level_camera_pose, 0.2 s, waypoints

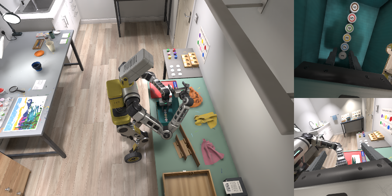R 219 1071 962, -29 19 94, 96 4 28, 110. L 157 1437 962, 2 96 -29, -100 0 -7, 36. Base. Camera 1458, -1 79 61, 100 1 0
R555768490471519594596504528110 L539859490502596471400500493036 B500500500

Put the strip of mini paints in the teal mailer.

L539859491502596471400500492036
